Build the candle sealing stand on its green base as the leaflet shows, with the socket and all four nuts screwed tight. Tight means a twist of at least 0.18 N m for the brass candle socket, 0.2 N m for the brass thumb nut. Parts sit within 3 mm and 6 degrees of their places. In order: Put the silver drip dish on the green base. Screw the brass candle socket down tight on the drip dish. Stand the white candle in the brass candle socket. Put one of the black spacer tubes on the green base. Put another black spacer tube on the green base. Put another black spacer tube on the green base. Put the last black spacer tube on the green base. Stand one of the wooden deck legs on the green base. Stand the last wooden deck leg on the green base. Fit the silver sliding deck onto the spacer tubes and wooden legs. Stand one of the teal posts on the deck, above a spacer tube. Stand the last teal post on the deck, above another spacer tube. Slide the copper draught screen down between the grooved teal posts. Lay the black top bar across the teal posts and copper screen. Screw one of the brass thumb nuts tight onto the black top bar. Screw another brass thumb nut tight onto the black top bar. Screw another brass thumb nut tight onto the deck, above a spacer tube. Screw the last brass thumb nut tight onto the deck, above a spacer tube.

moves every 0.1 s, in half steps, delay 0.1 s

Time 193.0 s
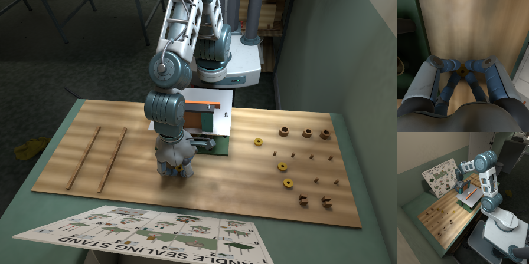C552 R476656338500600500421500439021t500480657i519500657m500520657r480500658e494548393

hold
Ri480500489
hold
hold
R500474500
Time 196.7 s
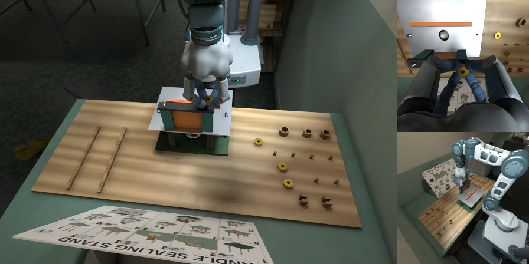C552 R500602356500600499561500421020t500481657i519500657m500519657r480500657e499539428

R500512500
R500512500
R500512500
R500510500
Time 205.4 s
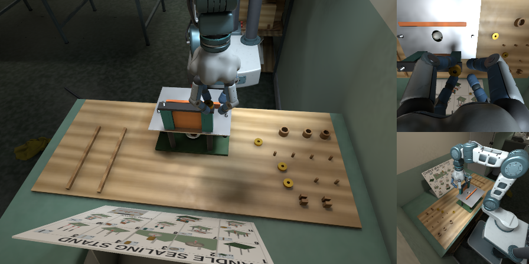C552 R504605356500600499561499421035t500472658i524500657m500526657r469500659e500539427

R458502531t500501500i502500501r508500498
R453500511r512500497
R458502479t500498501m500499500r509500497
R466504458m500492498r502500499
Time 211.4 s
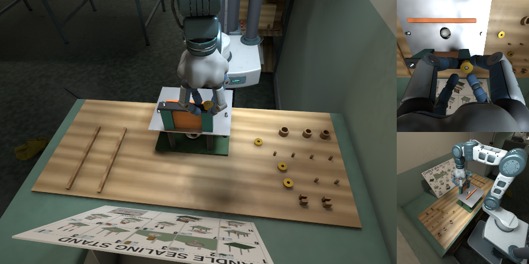C552 R498606354500600500561500421033t500473657i529500659m500525657r474500657e498539426

R507500516i493500498
Ri499500499m500501500
Ri501500500
Ri502500501
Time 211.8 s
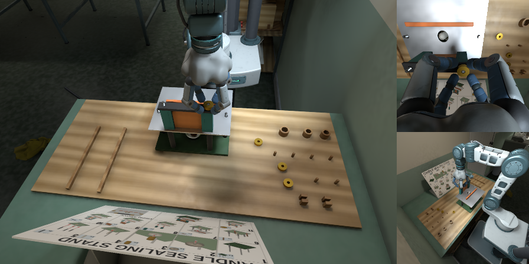C552 R499606356500600500561500421034t500473657i524500657m500526657r474500657e498539428

Rt500505500i497500501m500496500r505500500
hold
Rt500505500i495500500m500495500r505500500
Rt500505500i494500500m500495500r505500500
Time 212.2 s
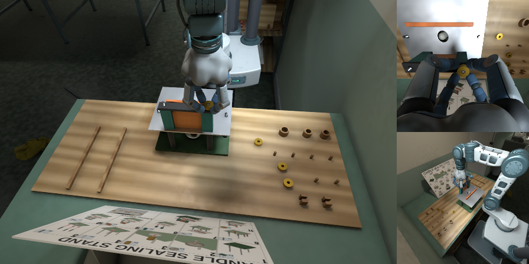C552 R499606356500600500561500421025t500478657i522500658m500523658r478500658e498539428

Rt500505500i499500500m500501500r501500500
R500500500t500505498i491500496m500492496r509500496
Rt500515491i475500485m500475486r525500485
Rt500524484i462500473m500461474r538500473
Rt500526483i459500470m500459471r541500470
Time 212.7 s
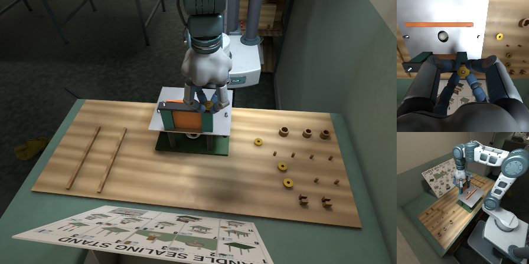C552 R499606356500600500561500421020t500482656i520500657m500521657r481500657e498539428

Rr540500471
Ri461500471
Rr539500471
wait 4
R500496500
hold
hold
R500496500500522500500
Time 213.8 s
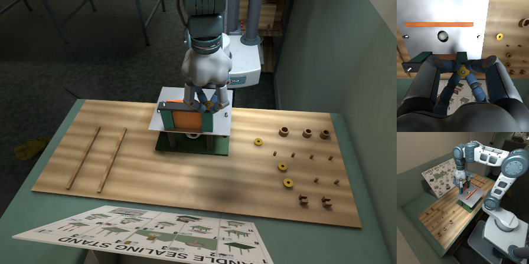C552 R499606356500600500561500421019t500482656i519500657m500520657r481500657e498539428

R500496500500544500500
R501496499500554500500
R501496499500554500500
R500496500500554500500
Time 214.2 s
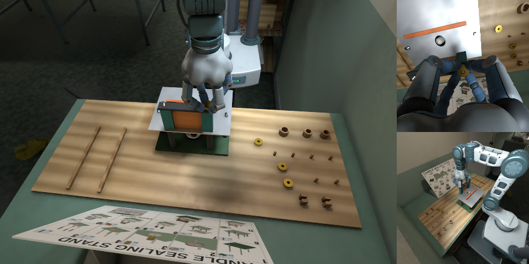C552 R499606356500600500535500406019t500482656i519500657m500520657r481500657e500539428

R500496500500554500500
R500496500500554500500
R500496500500554500500
R500496500500554500500
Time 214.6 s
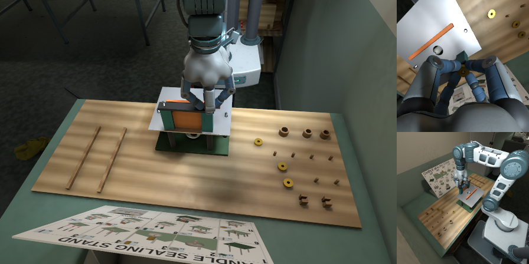C552 R499606356500600500502500400019t500482656i519500657m500520657r481500657e502539428

R500496500500554500500
R500496500500554500500
R500496500500554500500
R499494499500554500500
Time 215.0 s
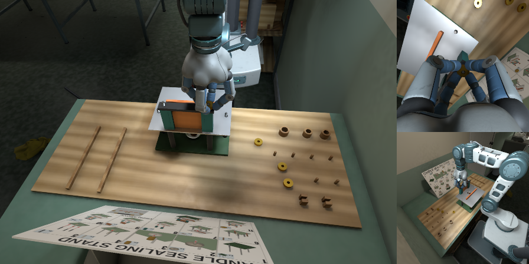C552 R500606356500600500460500408019t500482656i519500657m500520657r481500657e505539428

R499494499500556500500
R499496499500556500500
R499496499500554500500
R499496499500554500500
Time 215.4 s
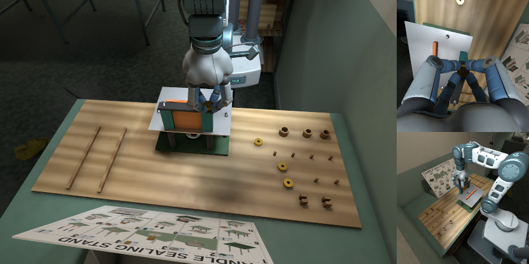C552 R500606356500600500431500427020t500482656i519500657m500520657r481500657e507539428

R499496499500556500500
R499494499500556500500
R499494499500556500500
R497496500500556500500
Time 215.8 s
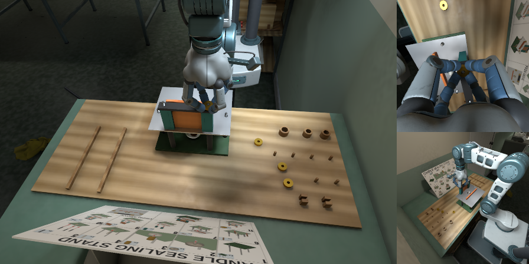C552 R500606356500600500409500458020t500482656i519500657m500520657r481500657e510539427

R497496500499554499500t500524485i461501471m500460470r539501471
R497496500499542499500
R497496500500528500500
R497496500500522500500
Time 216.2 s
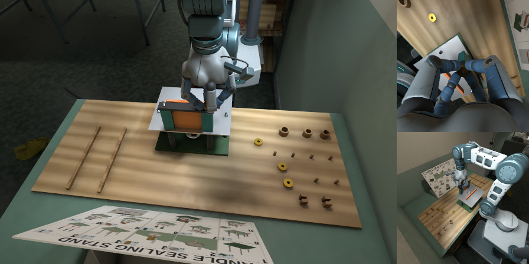C552 R500606355500600500400500494020t500482656i519500657m500520657r481500657e512539427

R499496501500520500500i461501471r539501472
R499496501500518500500i461501471r539501471
R499496501500520500500i461501471r539501471
R499496501500532500500i461501471r539501471
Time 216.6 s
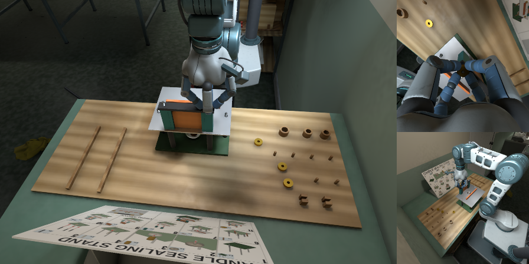C552 R500606355500600500400500506019t500482656i519500657m500520657r481500657e513539426

R499496501500542500500i461501471r539501471
R499496501500532500500i461501471r538501472
Ri461501471r538501472
R499496501500506500500i461501471r538501472
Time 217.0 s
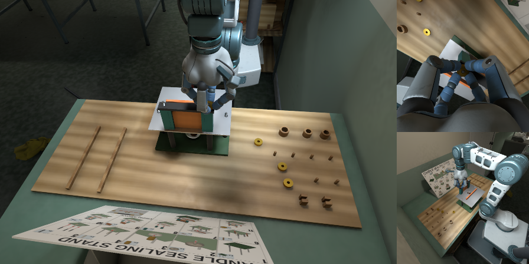C552 R500606356500600500404500528018t500482656i519500657m500519656r482500656e514539426

Ri461501471r538501472
R500500500500500500500i461501471r538501472
Ri461501471r538501472
Ri461501471r538501472
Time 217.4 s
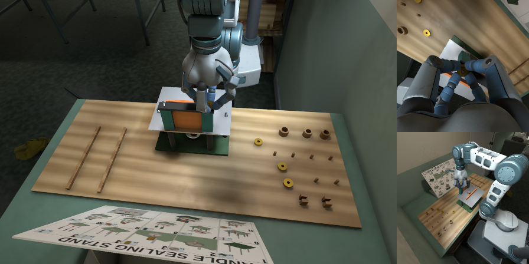C552 R500606356500600500404500527018t500482656i519500657m500519656r482500656e514539426

Ri461501471r538501472
Ri461501471r538501472
Rt500518490i469501480m500469480r530501481
Rt500506497i489500495m500489495r511500495
Rt500499500i501500500m500501500r499500500
Rt500497500i503500500m500503500r497500500
Rt500496500i505500500m500505500r495500500
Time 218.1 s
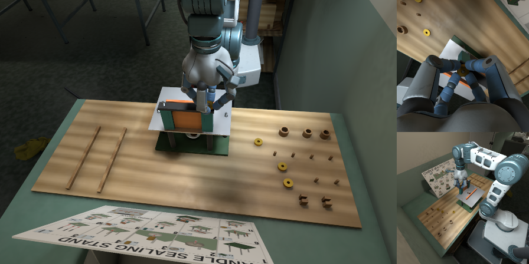C552 R500606356500600500404500528023t500480656i521500657m500521657r479500657e514539426

Rt500493501i507500500m500507500r493500500
hold
hold
hold
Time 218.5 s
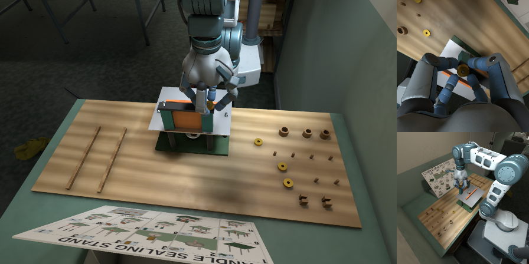C552 R500606356500600500404500529035t500473657i527500657m500527657r473500657e514539426

Rt500499500
hold
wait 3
R499500501
R499502501
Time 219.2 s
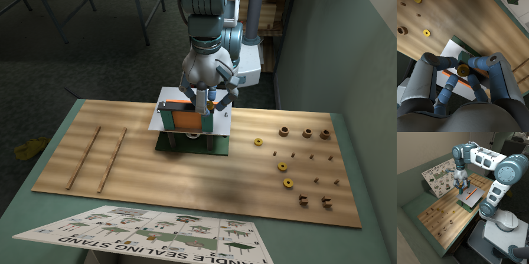C552 R500606356500600500404500529037t500472657i528500657m500528657r472500657e514539426

hold
Rm500500501
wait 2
R500476500t500498500i502500500m500503501r498500500
R506454500500494500500m500504501
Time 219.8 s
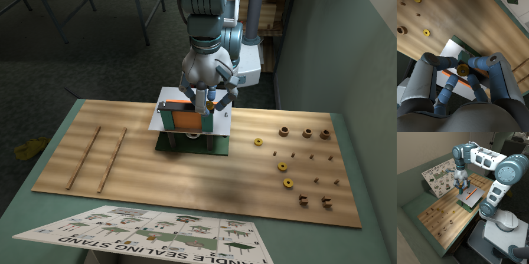C552 R499606356500600500404500529037t500472657i528500657m500528657r472500657e514539426

R524452502500470500500m500502500
R547470506500442500500
R562502508500424500500
R569530509500414500500
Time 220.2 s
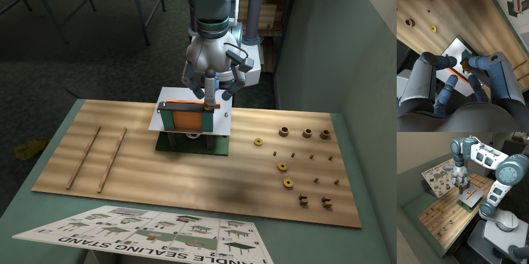C552 R506598356500600500400500501041t500470657i530500657m500530658r471500657e515539429

R572544509500410500500
R573546508500410500500
R573546508500410500500
R572550509501410499500
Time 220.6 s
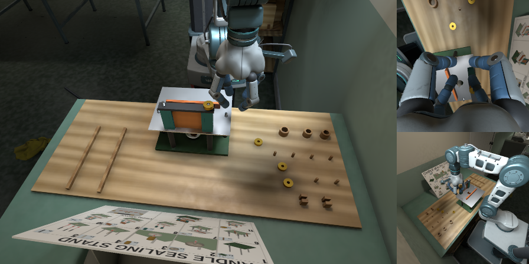C552 R521607358500600500419499441041t500470657i530500657m500530658r471500657e515539430

R571560508501412499500
R566572509500418500500
R554588507499434499500
R539598504499452499500
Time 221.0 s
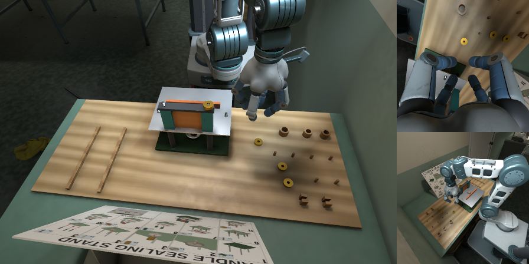C552 R534618360499600500462500407041t500470657i530500657m500530658r471500657e516539428

R521602502500472497500
R510598502499488499500
R501578501499498499500
R497554500
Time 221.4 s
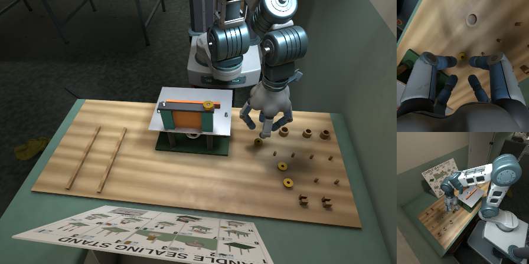C552 R540639360500600500486500401041t500470657i530500657m500530658r471500657e519539420

R496526498
R497508500
hold
hold
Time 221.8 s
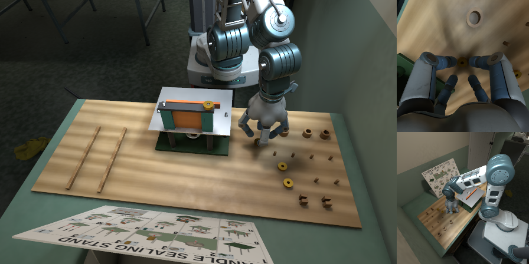C552 R539646361500600500486500401041t500470657i530500657m500530658r471500657e520539416

hold
R499522501
R499544501500498500500
R499550501
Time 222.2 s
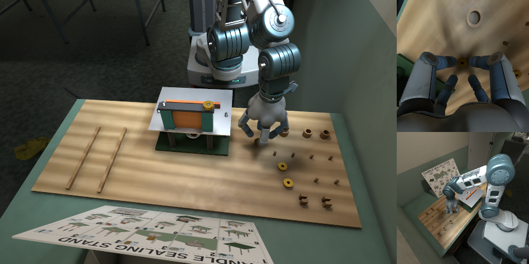C552 R539647361500600500485500401041t500470657i530500657m500530658r471500657e521540416

R500540500
R500522500
hold
R499500501
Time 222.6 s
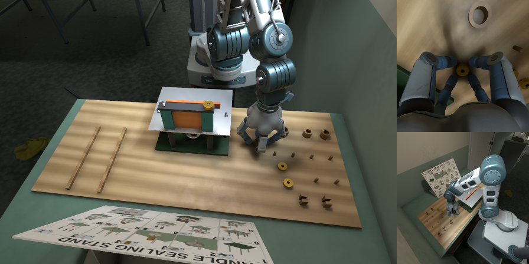C552 R539656361500600500486500401041t500470657i530500657m500530658r471500657e522541410

R499500501
hold
Rt500504500i495500500m500495500r504500500
hold
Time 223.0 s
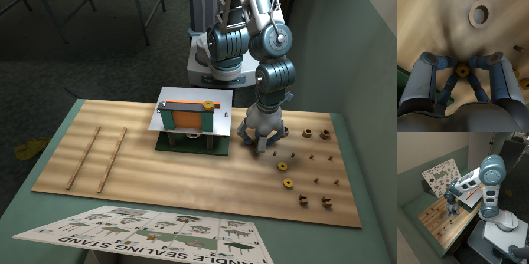C552 R539656361500600500486500401041t500470657i530500657m500530658r471500657e522541410

Rt500505500m500495500r504500500
Rt500505500i495500500m500494500r504500500
Rt500505500i495500500m500495500r504500500
Rt500505500i495500500m500495500r504500500
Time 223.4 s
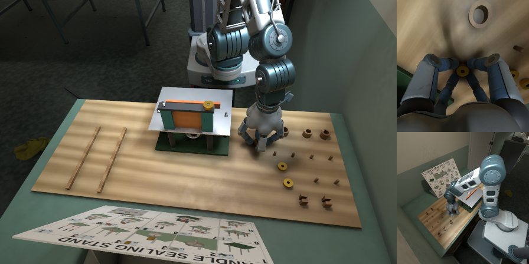C552 R539656361500600500486500401026t500477657i523500657m500523658r476500657e522541410

Rt500505500i495500500m500494500r504500500
Rt500499500i495500500m500494500r504500500
Rt500499500i500500499m500499499r504500500
Rt500505498i495500497m500494497r504500498
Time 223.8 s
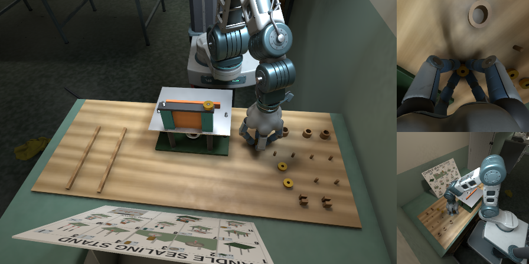C552 R539656361500600500486500401024t500478658i521500658m500520659r479500658e522541410

Rt500511496i487500494m500486493r512500494
Rt500512495i483500492m500483491r514500492
Rr514500493
Ri485500493m500483492
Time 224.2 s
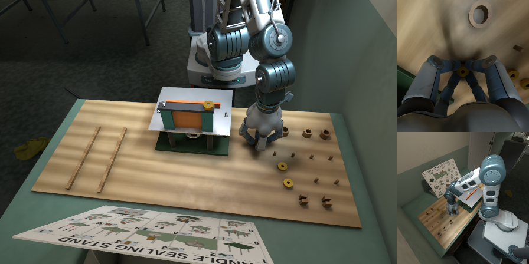C552 R539656361500600500486500401020t500481657i519500657m500520658r480500657e522541410

hold
hold
R500476500
R500448500
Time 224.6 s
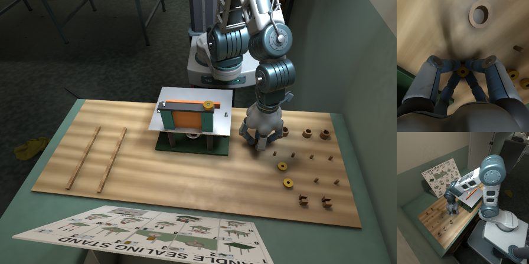C552 R539656361500600500486500401020t500481657i519500657m500519658r481500657e522541410

R500418500
R500402500t500511494i483500491m500481490r515500492
R499394499t500513494i481500490m500479489r517500491
R500392500t500514493i479501489m500477488r519501490
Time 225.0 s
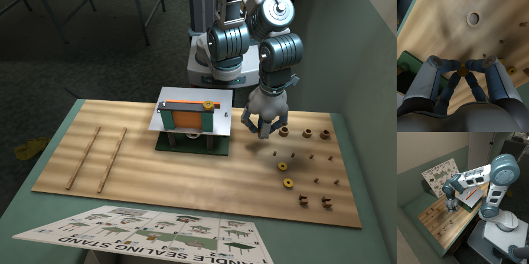C552 R539638361500600499486499401020t500481657i519500657m500519658r481500657e519539420

R500392500i479501489r519501490
R499392499i479501489r519501490
R487394498501496501500i479501489r519501490
R473398498501492501500
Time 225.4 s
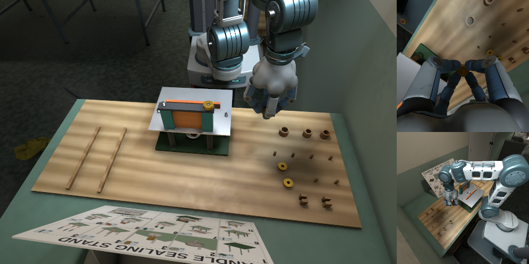C552 R538613361500600499487499401019t500481657i519500657m500519658r481500657e516539429

R448414497501484501500
R424434495503474500500
R404458494503468500500
R394478493500466500500
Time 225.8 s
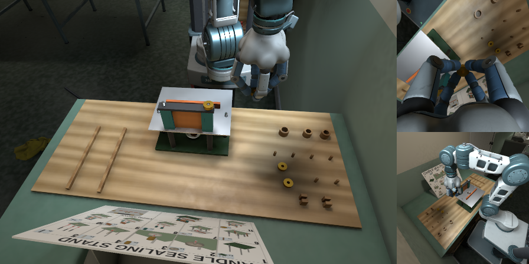C552 R524599360500600500504500400019t500481657i519500657m500519658r481500657e510539430

R391488492500466500500
R390492494500466500500
R390492494500466500500
R391490495500466500500
